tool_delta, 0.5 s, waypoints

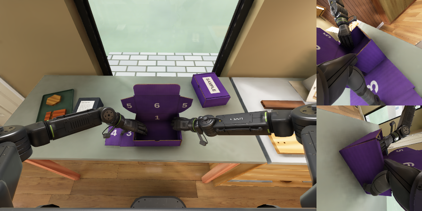R 101 640 358, -7 86 50, -100 -9 1, 6, tips 13 27 103, 17 45 104, 3 46 103, -10 47 101, -23 54 92. L -129 658 321, 1 100 2, -100 1 -2, 81, tips 13 24 96, 18 -102 96, 4 -104 97, -10 -103 94, -24 -99 77. Base. Head 0 52. Camera 1522, 0 79 62, 100 0 0

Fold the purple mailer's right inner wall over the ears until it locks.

R505500509500501500494t501508498i500499499m500499500r500498500l500499500 L503502512498502500500t500500500m500501501r500500500l501499499 B500500500
